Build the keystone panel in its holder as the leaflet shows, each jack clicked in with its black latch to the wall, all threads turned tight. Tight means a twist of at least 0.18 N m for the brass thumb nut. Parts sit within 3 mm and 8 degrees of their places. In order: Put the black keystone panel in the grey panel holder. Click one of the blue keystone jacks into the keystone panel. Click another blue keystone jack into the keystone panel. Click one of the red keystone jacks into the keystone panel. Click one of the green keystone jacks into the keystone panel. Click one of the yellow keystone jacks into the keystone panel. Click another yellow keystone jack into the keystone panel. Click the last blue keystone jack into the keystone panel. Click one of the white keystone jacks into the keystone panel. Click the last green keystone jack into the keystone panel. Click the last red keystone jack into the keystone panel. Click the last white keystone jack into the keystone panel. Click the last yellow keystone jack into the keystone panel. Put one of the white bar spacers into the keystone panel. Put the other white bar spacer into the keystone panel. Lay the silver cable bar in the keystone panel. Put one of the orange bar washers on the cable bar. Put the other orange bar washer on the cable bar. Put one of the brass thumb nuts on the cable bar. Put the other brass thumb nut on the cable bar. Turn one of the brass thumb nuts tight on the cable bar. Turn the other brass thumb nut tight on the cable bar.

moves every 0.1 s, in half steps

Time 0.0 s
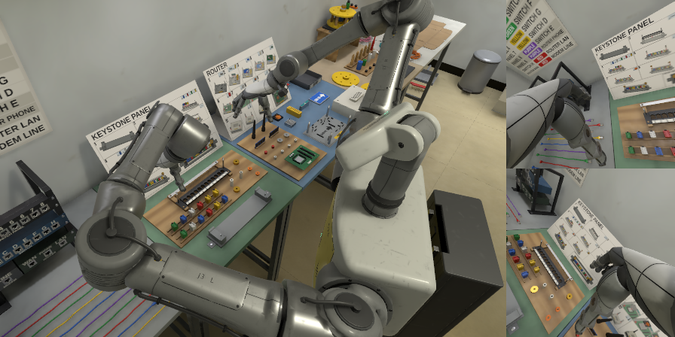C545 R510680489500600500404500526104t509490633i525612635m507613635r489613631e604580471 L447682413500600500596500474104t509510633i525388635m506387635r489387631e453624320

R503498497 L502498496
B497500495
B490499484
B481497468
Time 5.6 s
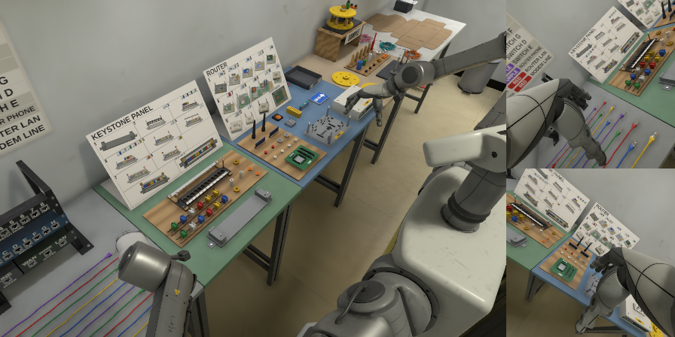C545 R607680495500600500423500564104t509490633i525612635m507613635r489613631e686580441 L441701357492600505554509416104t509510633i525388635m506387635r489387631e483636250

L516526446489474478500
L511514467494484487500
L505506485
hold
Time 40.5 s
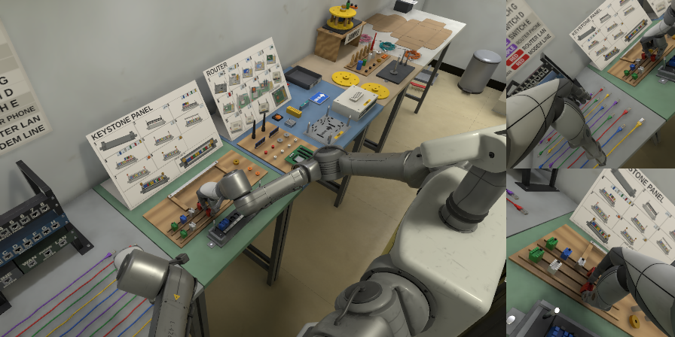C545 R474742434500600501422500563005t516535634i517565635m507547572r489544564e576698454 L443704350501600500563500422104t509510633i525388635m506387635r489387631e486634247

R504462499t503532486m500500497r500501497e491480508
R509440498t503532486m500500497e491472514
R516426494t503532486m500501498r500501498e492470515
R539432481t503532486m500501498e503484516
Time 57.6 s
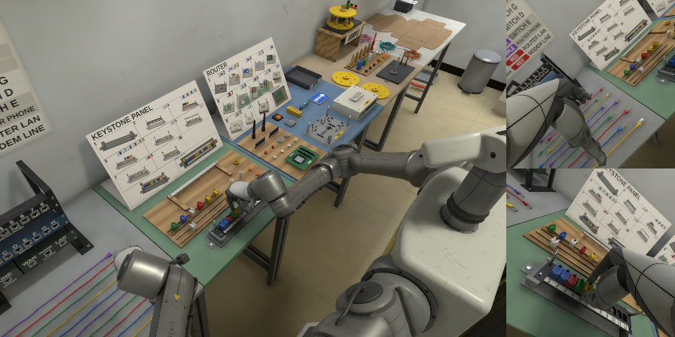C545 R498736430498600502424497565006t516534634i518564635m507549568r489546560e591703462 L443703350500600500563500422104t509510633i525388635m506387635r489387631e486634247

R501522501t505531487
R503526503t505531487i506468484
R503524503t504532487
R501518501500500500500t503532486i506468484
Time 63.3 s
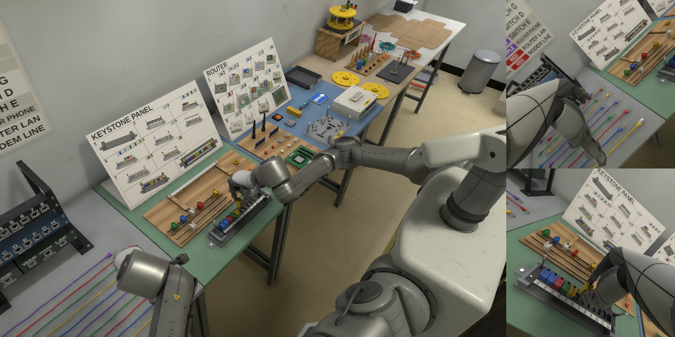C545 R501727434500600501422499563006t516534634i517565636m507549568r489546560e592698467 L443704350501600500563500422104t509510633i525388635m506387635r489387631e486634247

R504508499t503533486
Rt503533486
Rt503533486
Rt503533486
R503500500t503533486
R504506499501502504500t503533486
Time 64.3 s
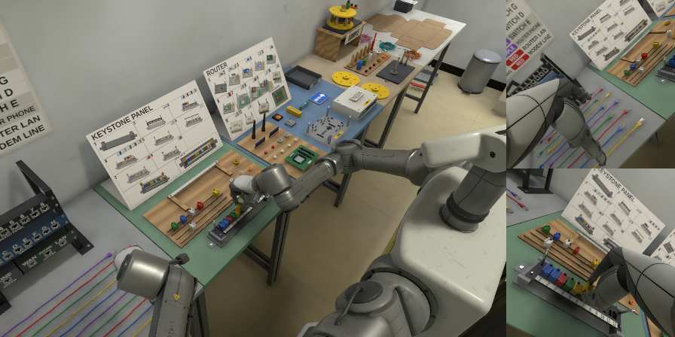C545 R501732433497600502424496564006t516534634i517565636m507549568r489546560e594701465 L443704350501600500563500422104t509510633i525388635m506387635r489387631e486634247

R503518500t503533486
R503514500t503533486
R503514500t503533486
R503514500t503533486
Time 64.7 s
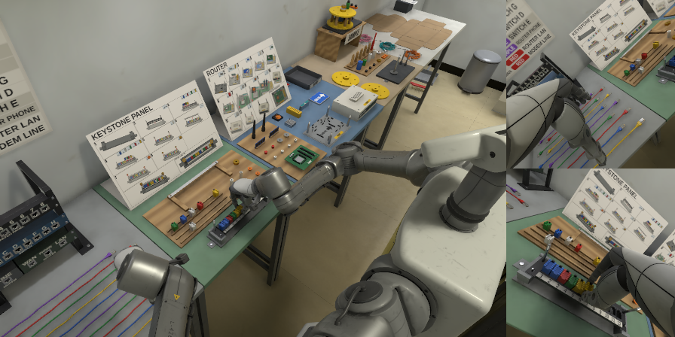C545 R501736433497600502424496564006t516535634i517565636m507549568r489546560e595703465 L443703350500600500563500422104t509510633i525388635m506387635r489387631e486634247

R503518500t503533486
R503522500t503533486
R503526503t503533486
R503524503t503533486
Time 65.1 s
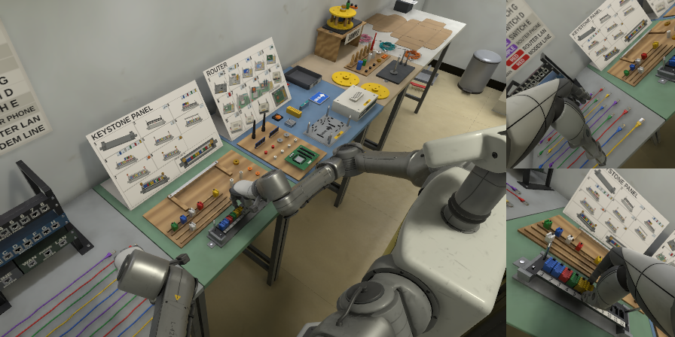C545 R501737433497600503424496564006t516535634i517565636m507549568r489546560e596704464 L444703350500600500563500422104t509510633i525388635m506387635r489387631e486634247

Rt504533486
Rt504533486
Rt504533486
R503516500t503526490i505474489
R503508500t501509497i502491497e500498503
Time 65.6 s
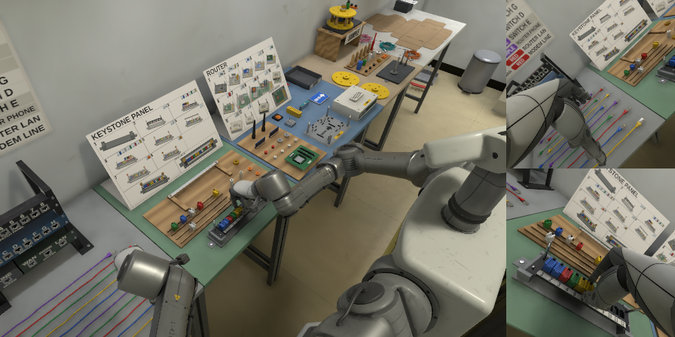C545 R501738433497600502424496564006t516534634i517565636m507549568r489546560e596704464 L443704350500600500563500422104t509510633i525388635m506387635r489387631e486634247

R503502500t500499500i500501500e498494504
R503500500
R504496502
R504486502t500499500i500501500
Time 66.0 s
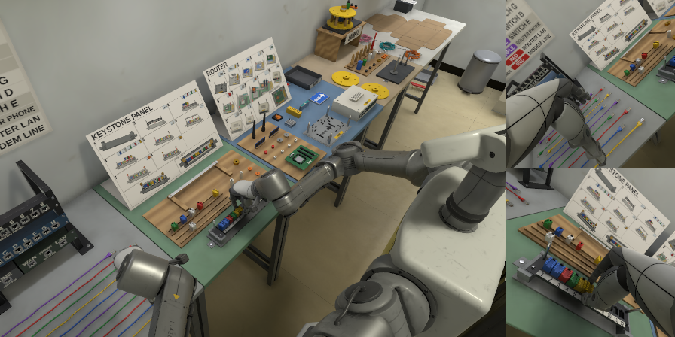C545 R501737433497600502424497564010t516532634i517567636m507549568r489546560e595703465 L443704350501600500563500422104t509510633i525388635m506387635r489387631e486634247

R503472500t500498500i500502500
R494450500t499494499i499507499m500499503r500499503
R480436499t499493500i499508500m500499504r500498506
R448450498t499496500i499505500m499499508r500498508
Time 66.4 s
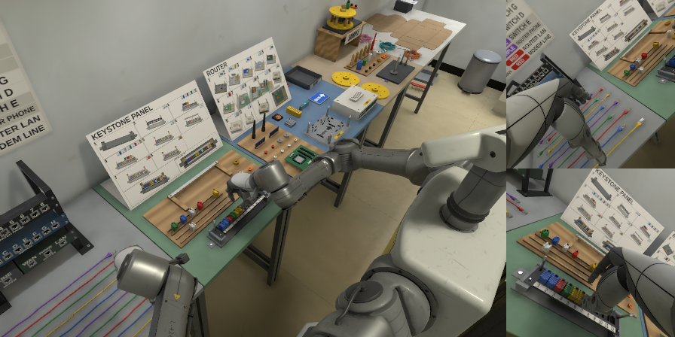C545 R498727433497600502424496564019t515526634i516574636m507548571r489544564e592700465 L443703350500600500563500422104t509510633i525388635m506387635r489387631e486634247

R417474496t500499500i500502500m499500505r500498507e429464474
R401494491t500501500m500501504r500499505e423468464
R397504487500500500500m500500502r500500503e424472453
R401514481499498499500i500499500m500500502e426476443
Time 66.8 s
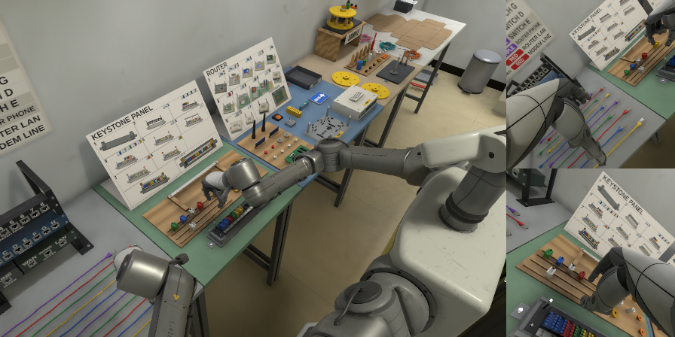C545 R477727431499600502423498564019t515526634i516575635m507548577r489543571e576693458 L443704350501600500563500422104t509510633i525388635m506387635r489387631e486634247

R402516477m500500502e429476437
R408518477499498501500m500500502e432476435
R415518479499498501500m500500502
R434524483m500500502
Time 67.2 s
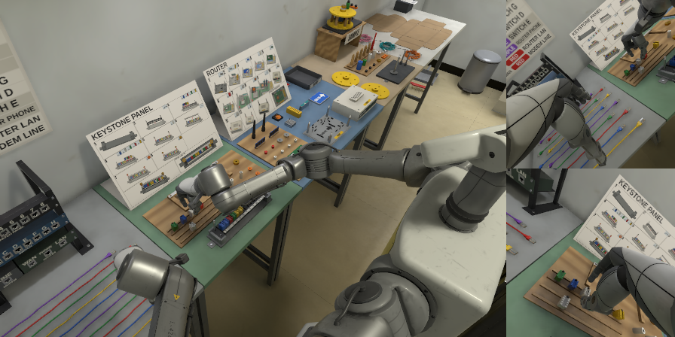C545 R458731427501600500422500563019t515526634i516575635m507547579r489544571e562687445 L443704350500600500563500422104t509510633i525388635m506387635r489387631e486634247

R458530489m500500502
R480528496500500503500
R494520500
R501510499
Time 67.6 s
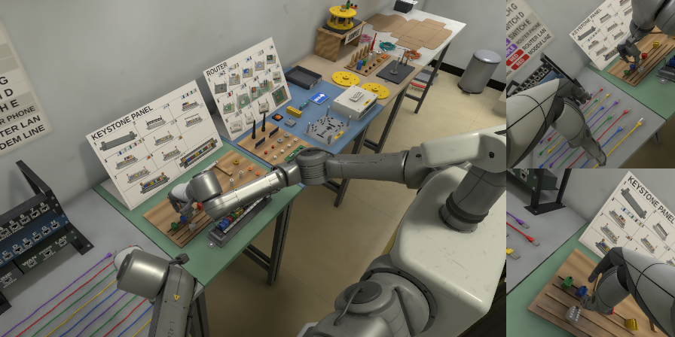C545 R453736426500600500422500563018t515526634i516575635m507547580r489544571e558688439 L443703350500600500563500422104t509510633i525388635m506387635r489387631e486634247

R503504500
hold
hold
R503512503t500501500i500498500
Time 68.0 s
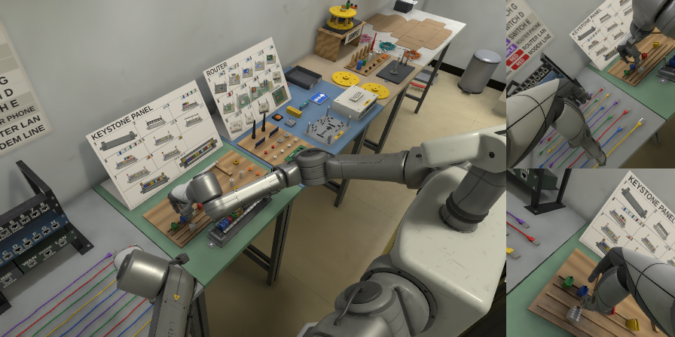C545 R453737426500600500422500563018t515526634i516575635m507547580r489544571e558688438 L443704350501600500563500422104t509510633i525388635m506387635r489387631e486634247

R502526506t501504500i500495500
R503528503i500495500
R503518500t501504500i500495500
R504508499t500503500i500494500
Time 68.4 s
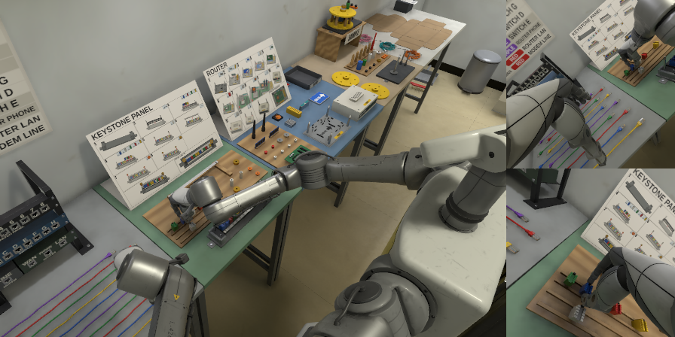C545 R453742426500600500422500563011t515531634i516569636m507547580r489544571e559690437 L443704350501600500563500422104t509510633i525388635m506387635r489387631e486634247

Rt500503500i500494500
Rt501503501i501494500
Rt499500500i501497499
Rt501512496i502486495m500500498r500500499
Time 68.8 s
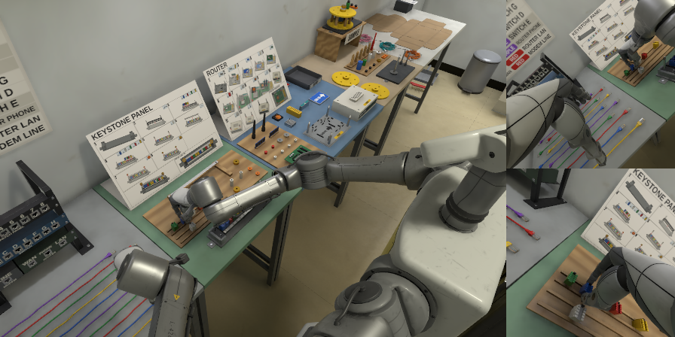C545 R453742426500600500422500563009t515532635i517566636m507547580r489544571e559690437 L443704350501600500563500422104t509510633i525388635m506387635r489387631e486634247

R503500500t502525491i504475489m500500496r500500497
Rt504533486i506468484
Rt503532487i506469485m500500497r500500497
Rt503532487i506468485m500500497r500500497
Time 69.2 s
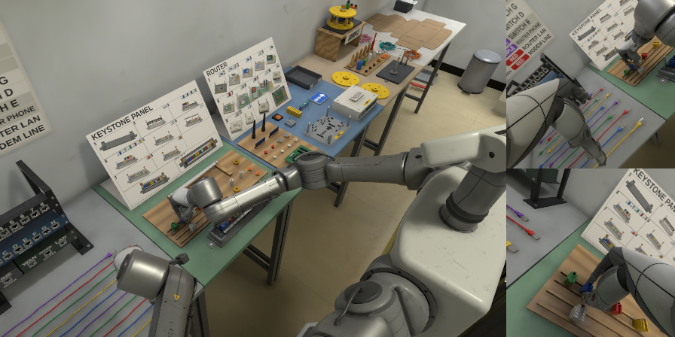C545 R453742426500600500422500563006t516534634i517564635m507548576r489544567e559690437 L443704350501600500563500422104t509510633i525388635m506387635r489387631e486634247

Rt503532487m500500497r500500497
R504494499t504531487m500500497r500500497
R504478499t504531487m500500497r500501497
R506456500t504531487m500500497r500501497
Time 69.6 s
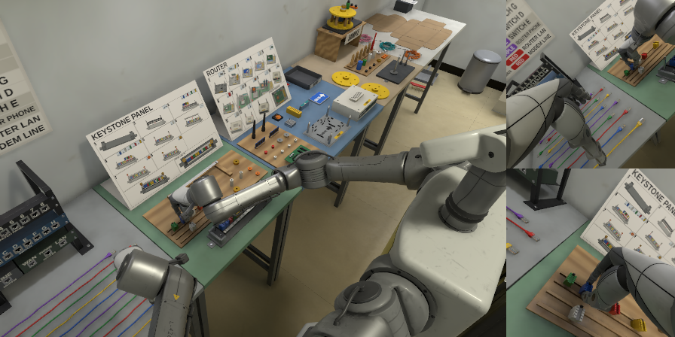C545 R453740426500600500422500563006t516534634i518564636m507548572r489544563e559690437 L443704350501600500563500422104t509510633i525388635m506387635r489387631e486634247

R517436504t504531487m500500497r500501497e498472525
R533428511t504531487m500500497
R565446520t504531487m500501497r500501498
R593470527t504531487r500502499
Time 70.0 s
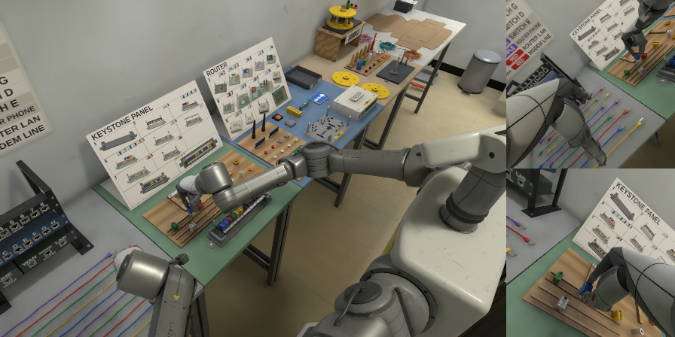C545 R462728429499600501422499563006t516534634i518564636m507548568r489545561e563687446 L443704350501600500563500422104t509510633i525388635m506387635r489387631e486634247

R607482534t504531487
R610484534t504532487e572520567
R612488530t504532487
R611490522t504532487
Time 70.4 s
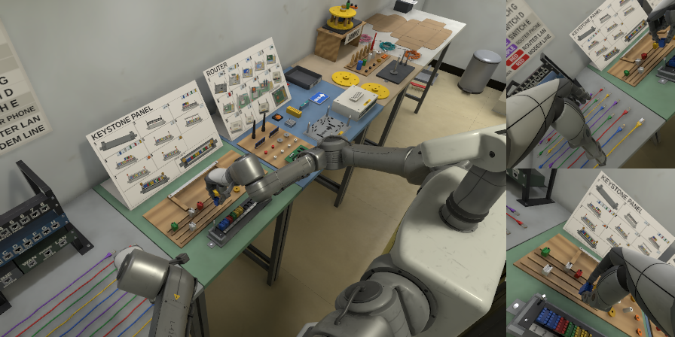C545 R484725435498600501422499563006t516534634i518564636m507549568r489547560e579693461 L443703350501600500563500422104t509510633i525388635m506387635r489387631e486634247

R602494516t504532486
R591498510t504532486
R573506507t504532486
R555510505t504531487e533506516
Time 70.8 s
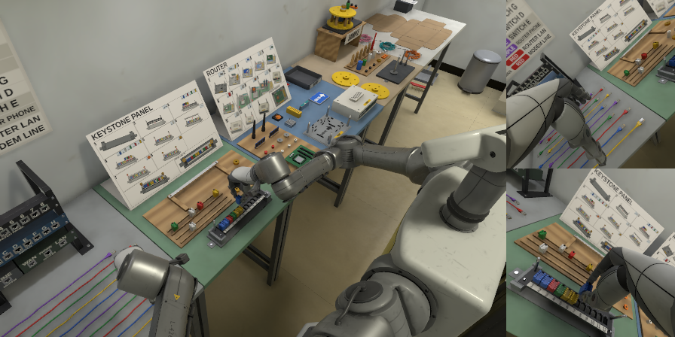C545 R501725437499600501422499563006t516534634i518565636m507549568r489547560e593697468 L443703350501600500563500422104t509510633i525388635m506387635r489387631e486634247

R530514503t504531487
R514516501t504531487
R506510500500500497500t504531487
Rt504531487
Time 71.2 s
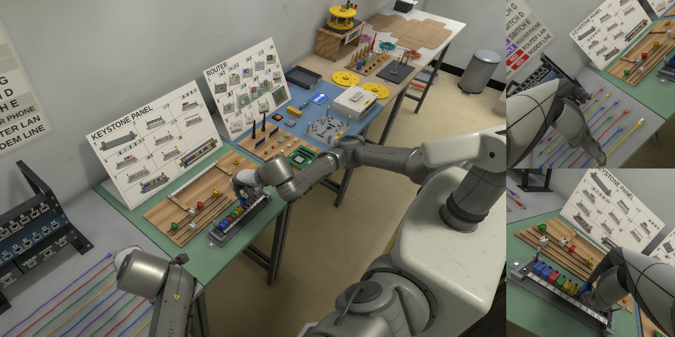C545 R504728437500600501422500563006t516534634i518564636m507549568r489547560e596698469 L443704350501600500563500422104t509510633i525388635m506387635r489387631e486634247

Rt504531487
Rt504531487
R503500500t505531487
R503506503499504501500t505531487
R501512504496508501500t505531487
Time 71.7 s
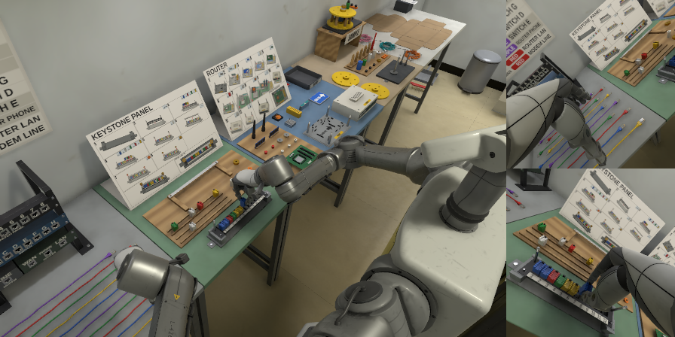C545 R504729437500600500424500565006t516534634i518564636m507549568r489547560e596699469 L443704350501600500563500422104t509510633i525388635m506387635r489387631e486634247

R503518503t505531487
R503524500t505531487
R503522500t505531487
R503518500t505531487
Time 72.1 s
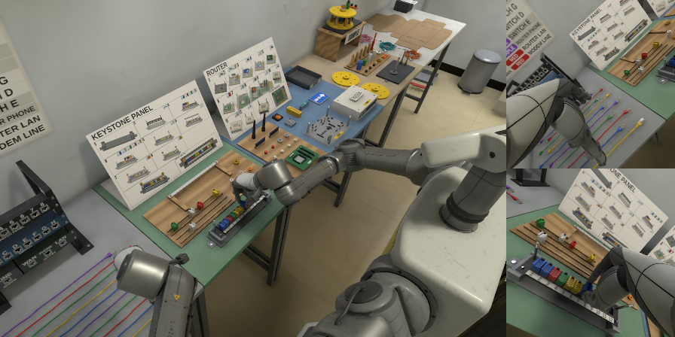C545 R504734437500600499425501566006t516534634i518564636m507549568r489547560e597701467 L443704350501600500563500422104t509510633i525388635m506387635r489387631e486634247

R503514500t505531487
R503514500t505531487
R503514500t505531487
R503518500t505531487
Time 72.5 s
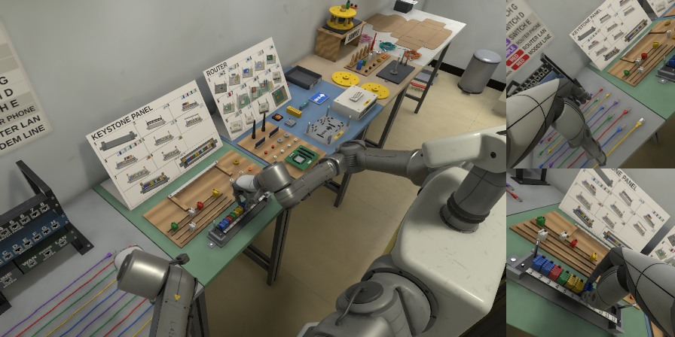C545 R504736437500600499425501566006t516534634i518564636m507549568r489547560e598702467 L443703350500600500563500422104t509510633i525388635m506387635r489387631e486634247

R501522501t505531487
R501526501
R503526500t503531487i505468484
R503518500t503532487
Rt503532487
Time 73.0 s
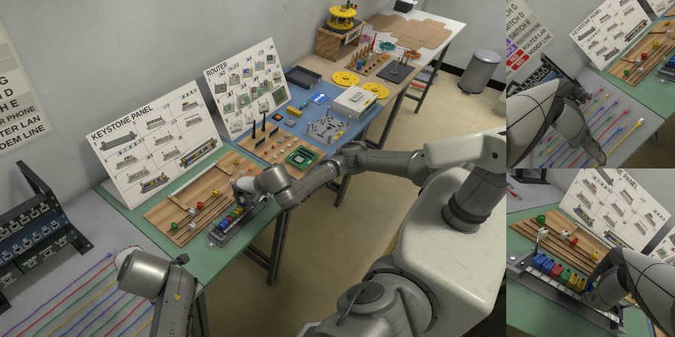C545 R504737437499600499425500566006t516534634i518564635m507549568r489547560e598703466 L444703350500600500563500422104t509510633i525388635m506387635r489387631e486634247

Rt503532487i505468484
R503516500t502524491i503475489
R503508500t501509498i501491497
R503502500t500499500i499500500
R503500500i498501500
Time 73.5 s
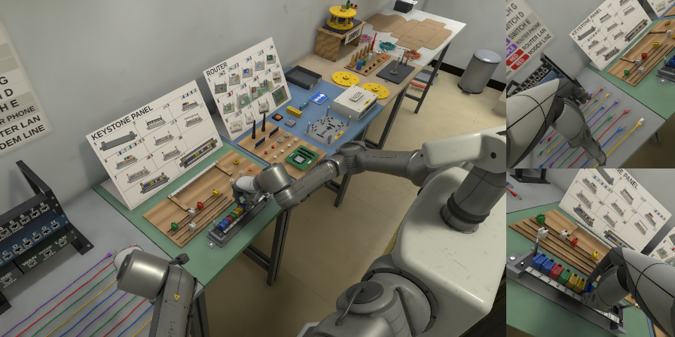C545 R503737437500600499425501566009t515531634i518565636m507549568r489547560e598703466 L443704350501600500563500422104t509510633i525388635m506387635r489387631e486634247

R503496500i499501500
R504484499t500501500e494488505
R507470496t500498500i500503500
R518462487503496500500t499495499i499508499m500499503r500499503
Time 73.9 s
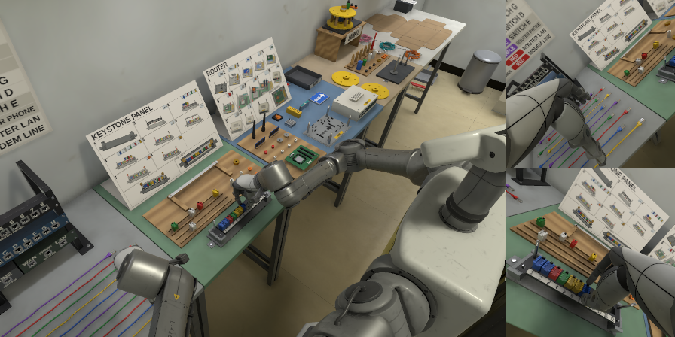C545 R504734437500600499425501566012t515530634i518568636m507549568r489547560e598702467 L443703350500600500563500422104t509510633i525388635m506387635r489387631e486634247

R525464480t499494500i499510499m500498505r500499505
R525478480503496500500t499497500m500500506r500499506
R521492484t500500501i499502500m500500507r500499506
R512498492500498500500m499500506r500499505
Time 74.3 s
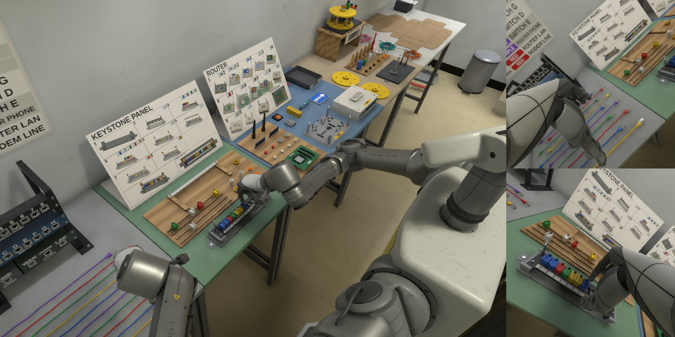C545 R508730433500600501423499564020t515526634i516576635m507548576r489545568e598701468 L443703350501600500563500422104t509510633i525388635m506387635r489387631e486634247

Rm499499505r500498504
R503500500m500500502
Ri500499500m500500502
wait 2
R503504500
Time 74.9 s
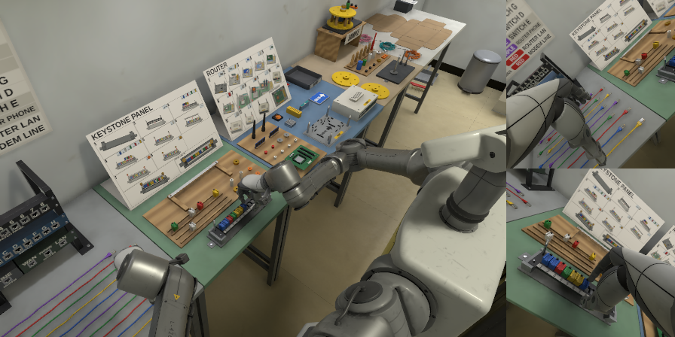C545 R509730433500600500423500563018t515527634i516575635m507547580r489543571e598702468 L443704350501600500563500422104t509510633i525388635m506387635r489387631e486634247

R503512500
R504516499
R504514499
R503512500
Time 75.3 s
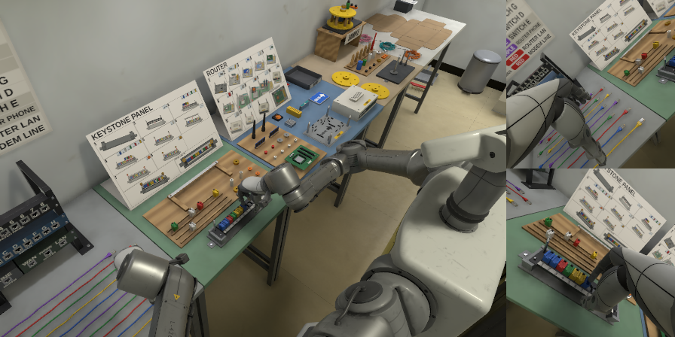C545 R509732433500600500423499563018t515527634i516575635m507547580r489543571e599703467 L443703350501600500563500422104t509510633i525388635m506387635r489387631e486634247

R503516500
R503522500
R503526500i500500501
hold
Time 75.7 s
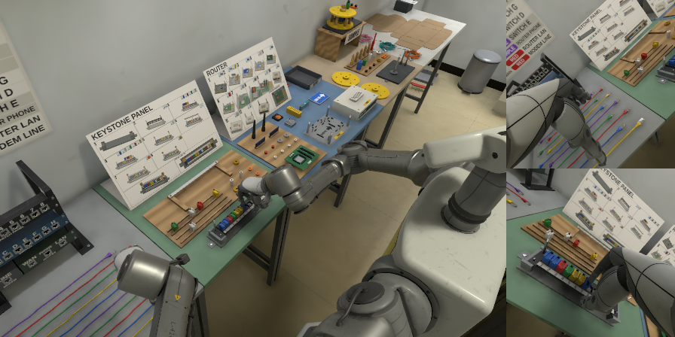C545 R508733433498600502423497564017t515527634i516574634m507547580r489543571e599703467 L444703350500600500563500422104t509510633i525388635m506387635r489387631e486634247

Ri500501502
hold
hold
R507510499i500503502e498494504
R507496499
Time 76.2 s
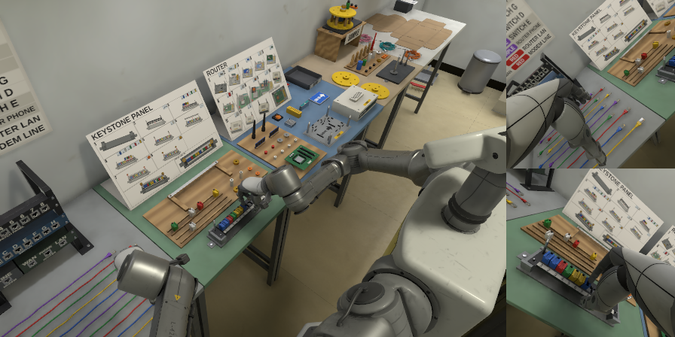C545 R508733433498600502423497563018t515526634i516574635m507547580r489543571e599703467 L443704350500600500563500422104t509510633i525388635m506387635r489387631e486634247

R503486500i501502501
R497474503
R478462506
R455460510i499499499
